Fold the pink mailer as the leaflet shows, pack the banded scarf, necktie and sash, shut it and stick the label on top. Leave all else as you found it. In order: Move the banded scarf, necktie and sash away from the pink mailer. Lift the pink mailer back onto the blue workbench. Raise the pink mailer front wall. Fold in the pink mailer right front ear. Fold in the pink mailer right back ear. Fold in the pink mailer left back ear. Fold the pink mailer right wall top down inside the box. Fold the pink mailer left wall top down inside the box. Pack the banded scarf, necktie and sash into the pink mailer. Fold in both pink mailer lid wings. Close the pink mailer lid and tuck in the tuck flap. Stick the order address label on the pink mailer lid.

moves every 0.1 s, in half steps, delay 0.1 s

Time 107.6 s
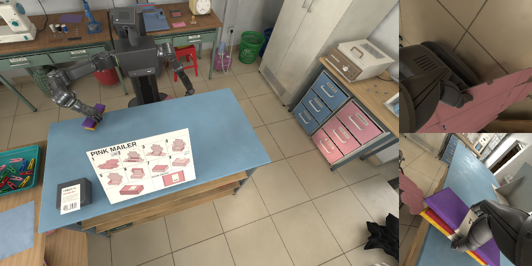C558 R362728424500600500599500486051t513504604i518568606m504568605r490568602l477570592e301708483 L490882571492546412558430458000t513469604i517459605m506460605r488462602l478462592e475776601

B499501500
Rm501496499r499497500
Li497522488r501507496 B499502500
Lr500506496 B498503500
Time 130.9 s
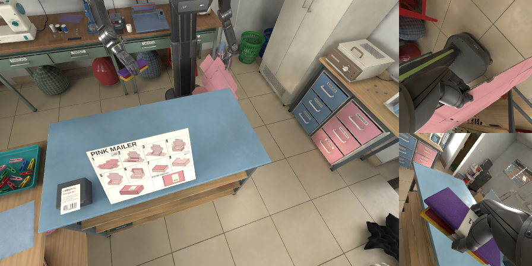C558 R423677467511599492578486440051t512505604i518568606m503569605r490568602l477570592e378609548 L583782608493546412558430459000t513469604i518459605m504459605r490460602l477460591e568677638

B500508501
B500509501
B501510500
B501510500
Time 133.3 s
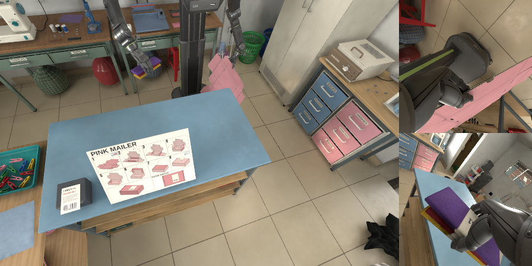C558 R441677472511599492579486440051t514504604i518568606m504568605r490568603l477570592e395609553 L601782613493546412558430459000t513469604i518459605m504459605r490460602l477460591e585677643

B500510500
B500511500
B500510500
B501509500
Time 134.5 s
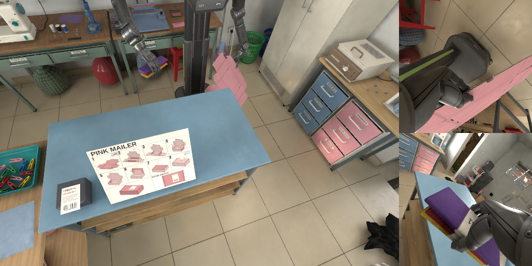C558 R450677474511599492579486440051t513504605i518568606m504568605r490568603l477570592e404609555 L609782616493546412558430459000t513469604i518459605m504459605r490460602l477460591e594677645

B500502500
B500503500
B500503500
B501504500
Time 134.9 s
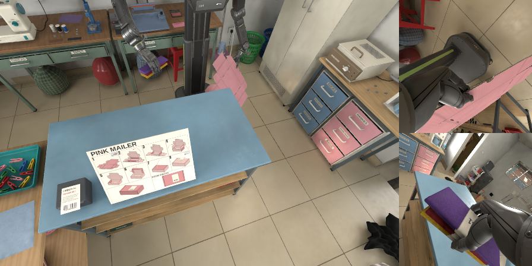C558 R450677474511599492579486440051t513504605i518568606m504568605r490568603l477570592e405609555 L610782616493546412558430459000t513469604i518459605m504459605r490460602l477460591e594677646

B501505500
B500506500
B500506500
B500507500
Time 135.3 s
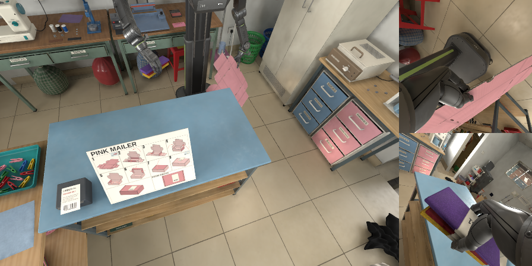C558 R452677475511599492579486440051t513504605i518568606m504568605r490568603l477570592e407609556 L612782616493546412558430459000t513469604i518459605m504459605r490460602l477460591e596677646

B500508500
B500508500
B501509500
B501510500
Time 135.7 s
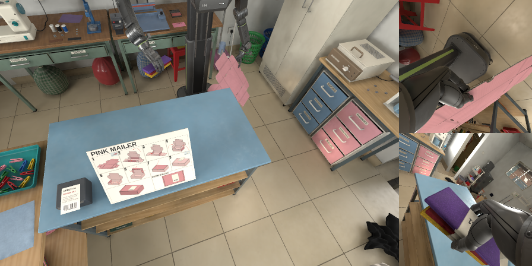C558 R455677476511599492579486440051t513504605i518568606m504568605r490568603l477570592e410609556 L615782617493546412558430459000t513469604i518459605m504459605r490460602l477460591e599677647

B501510501
B500511501
B500511500
B500512500
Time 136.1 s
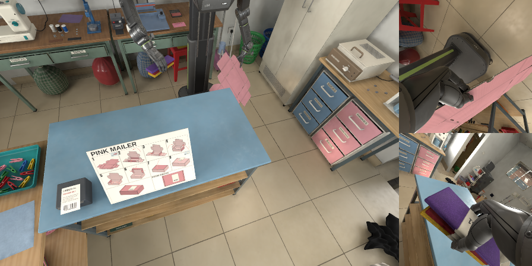C558 R460677476511599492579486440051t513504605i518568606m504568605r490568603l477570592e414609557 L619782618493546412558430459000t513469604i518459605m504459605r490460602l477460591e603677648

B501513500
B501514500
B501514500
B501514500
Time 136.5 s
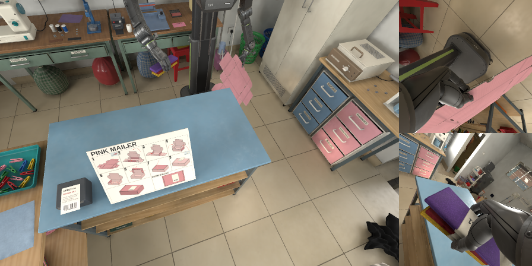C558 R465677478511599492579486440051t513504605i518568606m504568605r490568603l477570592e419609559 L624782620493546412558430459000t513469604i518459605m504459605r490460602l477460591e608677649

B501514500
B500515500
B500516500
B501516500
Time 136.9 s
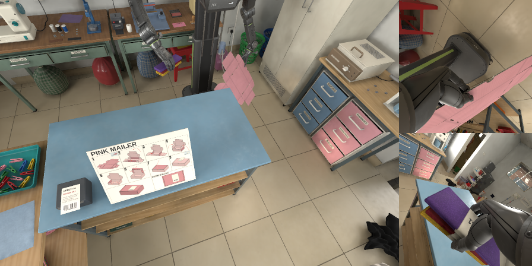C558 R471677480511599492579486440051t513504605i518568606m504568605r490568603l477570592e425609560 L630782621493546412558430459000t514469604i518459605m504459605r490460602l477460591e614677651

B501516501
B501517501
B501517500
B501517500
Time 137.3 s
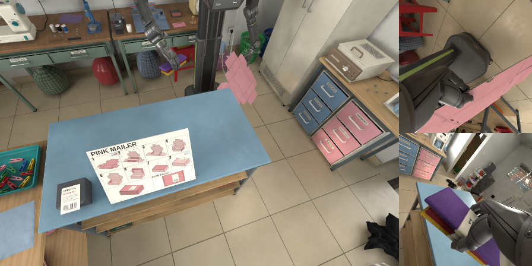C558 R479677481511599492579486440051t513504605i518568606m504568605r490568603l477570592e433609562 L638782623493546412559430459000t513469604i518459605m504459605r490460602l477460591e623677653

B500517500
B501518500
B501518500
B501518500
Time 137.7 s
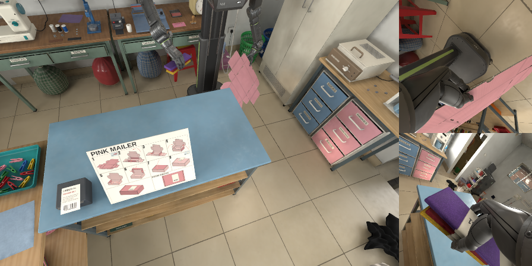C558 R485677483511599492579486440051t513504605i518568606m504568605r490568603l477570592e439609564 L644782625493546412558430459000t513469604i518459605m504459605r490460602l477460591e628677655

B501519500
B501519501
B501519501
B500518500
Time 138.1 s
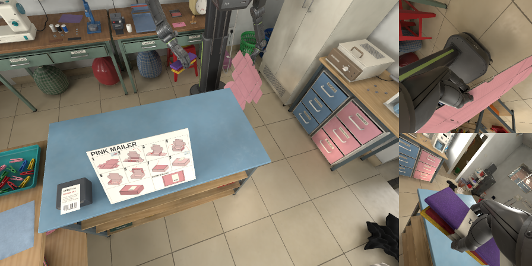C558 R493677485511599492579486440051t513504605i518568606m504568605r490568603l477570592e446609566 L652782627493546412559430459000t514469604i518459605m504459605r490460602l477460591e635677657

B501518500
B501518500
B501519500
Rt499518498m500497500 B500519500
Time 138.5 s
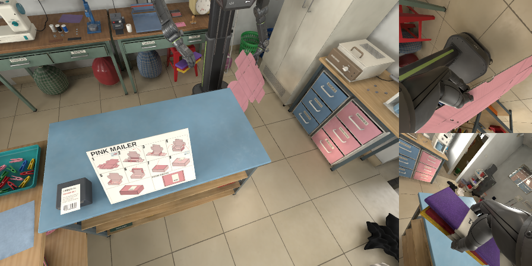C558 R500677487511599492579486440051t513504605i518568606m504568605r490568603l477570592e454609567 L659782629493546412559430459000t514469604i518459605m504459605r490460602l477460591e643677659

B501519501
B501518500
B501518500
B501518500
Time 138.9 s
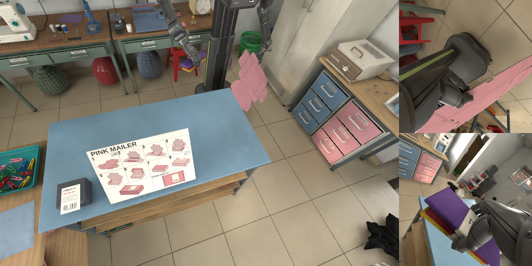C558 R508677489511599492579486440051t513505604i518568606m504569605r490568603l477570592e461609570 L667782632493546412559430459000t514469604i518459605m504459605r490460602l477460591e650677661

B501518501
B501517500
B501517500
B501517500
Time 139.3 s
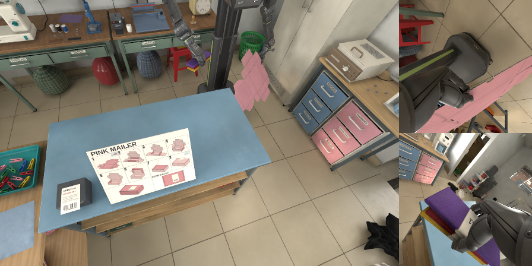C558 R515677491511599492579486440051t513505604i518568606m504569605r490568603l477570592e468609571 L674782633493546412559430459000t514469604i518459605m504459605r490460602l477460591e657677663

B500517500
B500516500
Lt504463478m501511494r501506496 B501515500
B501515501
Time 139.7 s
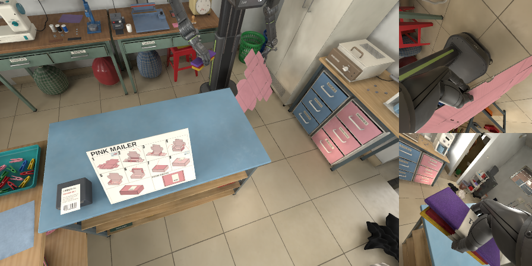C558 R522677493511599492579486440051t513505604i518568606m504569605r490568603l477570592e475609573 L680782635493546412559430459000t513469604i518459605m504459605r490460602l477460591e664677665

B501515501
Lm501511493r500504497 B501515500
B501514500
Rt501518499r499497499 B500513500
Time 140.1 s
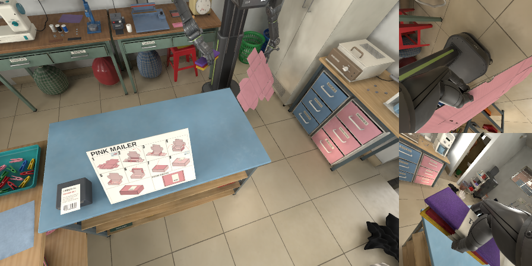C558 R528677494511599492579486440051t513505604i518568606m504569605r490568603l477570592e481609575 L686782637494546412559430459000t513469604i518460605m504460605r490460601l477460591e670677666

B500513500
B500512500
B501512500
B501511500
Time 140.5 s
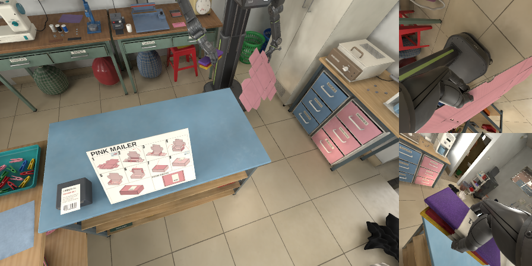C558 R533677496511599492579486440051t513504604i518568606m504569605r489568602l477570592e486609576 L691782639494546412559430459000t513469604i518460605m505459605r490460601l477460591e675677668

B501511500
B500510500
B500509500
B500508500
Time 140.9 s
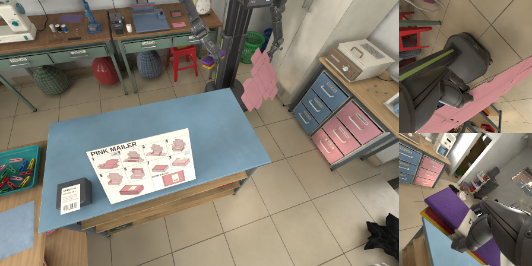C558 R537677497511599492579486440051t513504604i518568606m504569605r489568602l477570592e491609577 L696782640494546412559430459000t513469604i518460605m505459605r490460601l477460591e680677669

B500508501
B500507501
B501506500
B501506500
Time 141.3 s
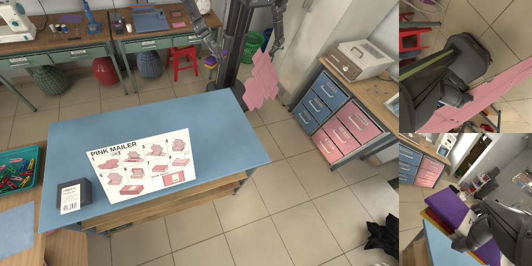C558 R541677498511599492579486441051t513504604i518568606m504569605r489568602l477570592e494609578 L699782641494546412559430459000t513469604i518460605m505459605r490460601l477460591e683677670

B500505500
B500504500
B500503500
B500503500
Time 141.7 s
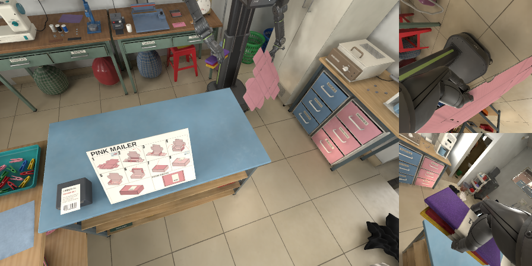C558 R542677498511599492579486441051t513504604i518568606m504569605r489568602l477570592e496609579 L701782641494546412559430459000t513469604i518460605m505459605r490460601l477460591e685677671

hold
B500502500
hold
hold
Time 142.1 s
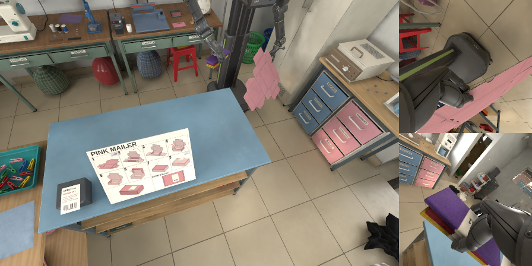C558 R543677498511599492579486441051t513504604i518568606m504569605r489568602l477570592e497609579 L701782641494546412559430459000t513469604i518460605m505459605r490460601l477460591e686677671

hold
hold
L506498475493512494500
L513494448489522487500t504463477m500512492r501504499
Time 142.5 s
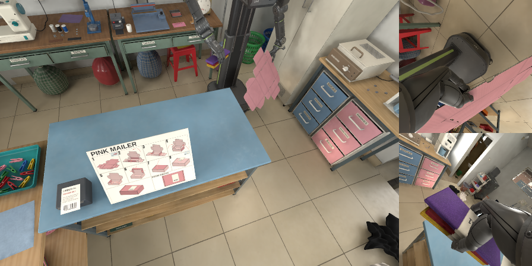C558 R543677499511599492579486441051t513504604i518568606m504569605r489568602l477570592e497609579 L701782641494546412559430459000t513469604i518460605m505459605r490460601l477460591e686677671

L519492424484530482500
L520490420483532479500
L520486419481534479500
L520484419483534477500
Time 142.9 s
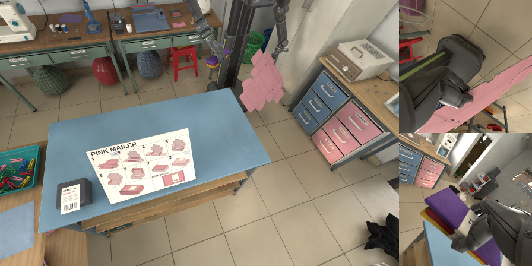C558 R543677498511599492579486441051t513504604i518568606m504569605r489568602l477570592e497609579 L704780627481539410541420457000t513469604i518460605m504460605r490460602l477460591e687678668

L520482420483532477500
L518480420481530477500
L517478422481530477500
L516476421481530477500
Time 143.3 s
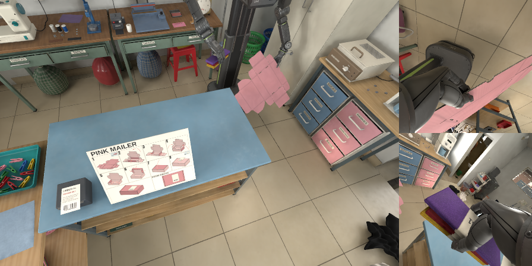C558 R543677498511599492579486441051t513504604i518568606m504569605r489568602l477570592e497609579 L706778615470534411523412459000t513469604i518460605m504460605r490461602l477460591e689678666

L516474421481530477500
L516472421481530477500
L513470423481530477500
L513468423482528475500
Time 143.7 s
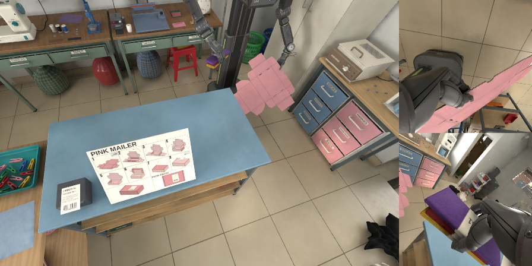C558 R543677498511599492579486441051t513504604i518568606m504569605r489568602l477570592e497609579 L708773601459530414503406466000t513469604i518460605m504460605r490461602l477460591e691679664

Rm500496499r501497500 L511466424482528475500
L511464424480528474500
L511462424480528474500
L508460426480526474500
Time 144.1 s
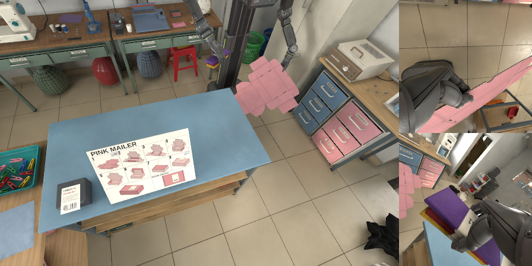C558 R543677498511599492579486441051t513504604i518568606m504568605r490568602l477570592e497609579 L710767588449528419483404477000t513469604i518460605m504460605r490461602l477460591e693679661

L506458427480526474500e520498484
L505456429480526474500e520498486
L505454431480526472500e518498484
L505452431480526472500e512502484
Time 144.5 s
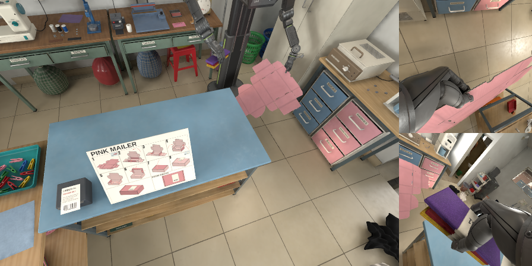C558 R543677498511599492579486441051t513504604i518568606m504568605r490568602l477570592e497609579 L710760575441528424465407493000t513469604i518460605m504460605r490461601l477460591e696679658

L502450433480524472500e510500484
L500448432478524472500
L500444434478524472500i497521488
L498444435478524472500
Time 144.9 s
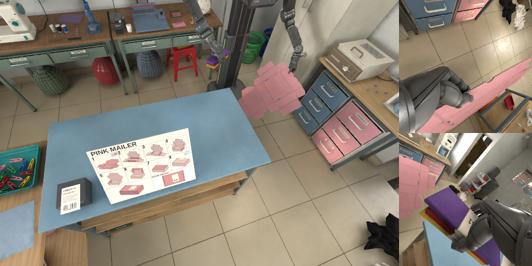C558 R543677498511599492579486441051t513504604i518568606m504568605r490568602l477570592e497609579 L710751562435531431447416512000t513469604i518460605m504460605r490461601l477460591e699680654

L497442437478522472500
L497440439478522472500
L494438441478522472500
L494436443476522471500
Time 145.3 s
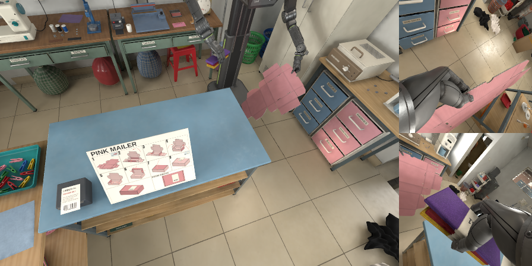C558 R543677498511599492579486441051t513504604i518568606m504568605r490568602l477570592e497609579 L709742552432535436438427527000t513469604i518459605m504460604r490462601l477460591e700680652

L491436444476520471500
L491434446476520471500
L488432448476520471500
L488430450476520471500
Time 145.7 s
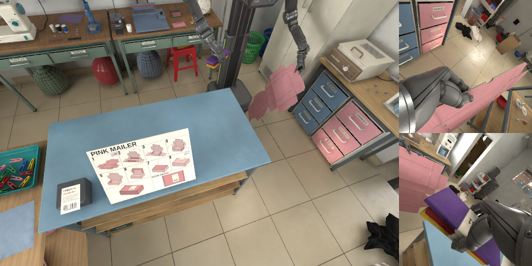C558 R543677498511599492579486441051t513504604i518568606m504568605r490568602l477570592e497609579 L708731542430539440430444544000t514469604i517459605m504460604r490462601l477460591e702680649

L485428451477518469500
L484428455477518469500t503462476m501510494r500501500
L482428456477518469500
L482426458474518471500
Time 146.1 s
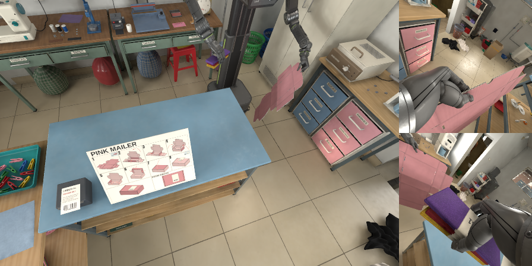C558 R543677498511599492579486441051t513504604i518568606m504568605r490568602l477570592e497609579 L705720534431544442428464559000t513469604i517459605m503461604r490462601l477460591e703680646

L481424462474516471500
L480422464474516471500
L478422466474516471500r501503499
L477422469474516471500
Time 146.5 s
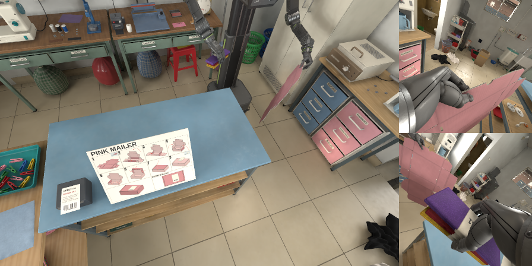C558 R543677498511599492579486441051t513504604i518568606m504568605r490568602l477570592e497609579 L701707527434548442429486570000t513469604i517459605m503461604r490462602l477460591e704679643

L476422471475514469500
L475420475472514470500r500501499
L473418477472514470500
L472418481472514470500
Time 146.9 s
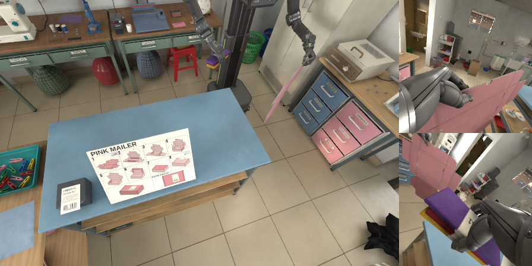C558 R543677498511599492579486441051t513504604i518568606m504568605r490568602l477570592e497609579 L697694521438551440436510576000t514469604i517459605m503461604r490462601l477460591e705679640

L471418484472512470500
L470418486472512470500i498523487m501509495r500501500
L468418488470512470500
L467418492470512470500
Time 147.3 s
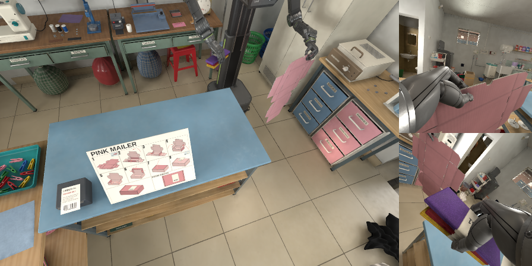C558 R543677498511599492579486441051t513504604i518568606m504568605r490568602l477570592e497609579 L692680518443552437445534577000t514468604i517458605m503460604r490462601l477460591e707679638

L466418496470510470500
L466416498470510472500
L465418501470510472500
L464418505470510472500t502464477i498524486r501502499
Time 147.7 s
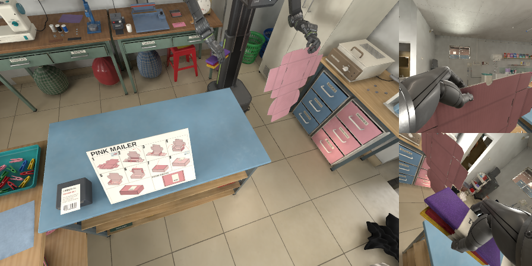C558 R543677498511599492579486441051t513504604i518568606m504568605r490568602l477570592e497609579 L686666516448551431458555572000t514468604i517458606m504460604r490462602l477460591e708678635

L463420509470508472500
L462418511468508471500
L461420515468508471500i498525486r500501500
L463424517469508474500
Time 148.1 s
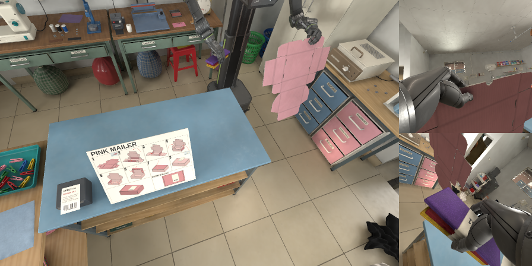C558 R543677498511599492579486441051t513504604i518568606m504568605r490568602l477570592e497609579 L680652517453546425473573562000t514467604i517457606m504460604r490462601l477460591e709678632

L474448514478506482500
hold
hold
L501498504t501465478r500502499
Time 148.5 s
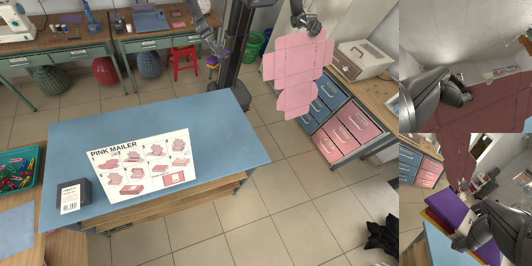C558 R543677498511599492579486441051t513504604i518568606m504568605r490568602l477570592e497609579 L675643519455542421483582554000t514467604i517457606m504460605r490462602l477460591e710677630

hold
L499492504
L491468502
L479438501r501503499
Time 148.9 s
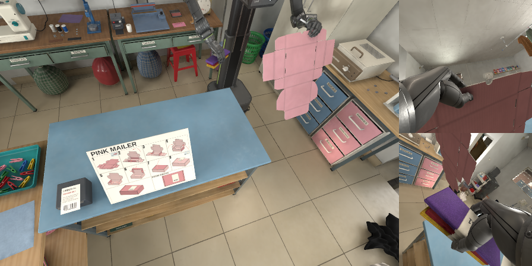C558 R543677498511599492579486441051t513504604i518568606m504568605r490568602l477570592e497609579 L675643519455542421483582554000t514467604i517457606m504460605r490462602l477460591e710677630

L471416501
L467408502e487498429
L467406502e488492423
L468412502
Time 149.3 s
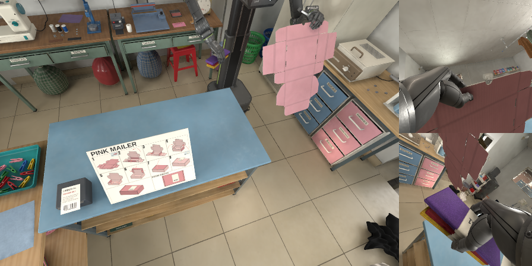C558 R543677498511599492579486440051t513504604i518568606m504568605r490568602l477570592e497609579 L670629518455542421483582554000t514467604i517457606m504460605r490463602l477460591e708677622

L479438503
hold
L499490504
Lt500465478i498526485m501509495r500502499
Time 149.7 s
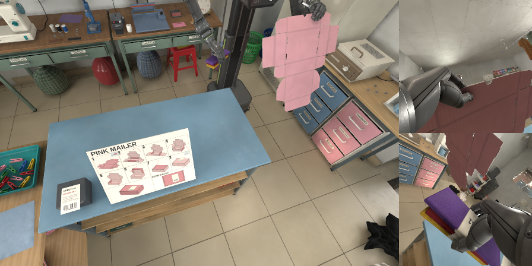C558 R543677498511599492579486441051t513504604i518568606m504568605r490568602l477570592e497609579 L666620518455542421483582554000t514467604i517457606m504460605r490463602l477460591e706675611

hold
hold
hold
L503498505
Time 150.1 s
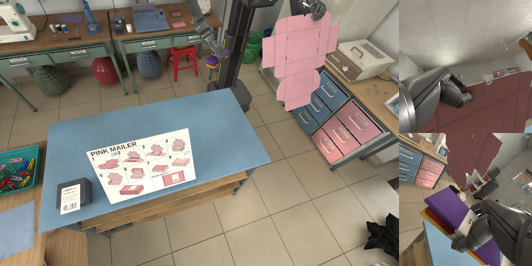C558 R543677498511599492579486441051t513504604i518568606m504568605r490568602l477570592e497609579 L666620518455542421483582554000t514467604i517457606m503460605r490463602l477460591e706675611

hold
L505498505
hold
hold
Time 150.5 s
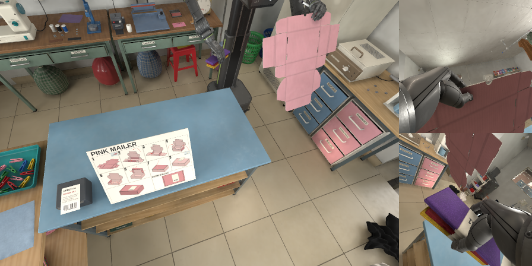C558 R543677498511599492579486441051t513504604i518568606m504568605r490568602l477570592e497609579 L667620518455542421483582554000t514467604i517457606m503460605r490463602l477460591e706675611

hold
hold
Lt499465478 B500501499
B501501498
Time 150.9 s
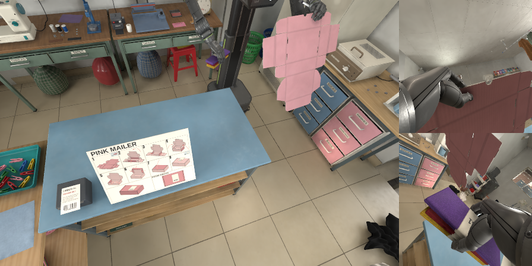C558 R543677498511599492579486440051t513504604i518568606m504568605r490568602l477570592e497609579 L667620518455542421483582554000t514467604i517457606m503460605r490463602l477460591e706675611

B502502496
B504503494
B505504492
B505505491
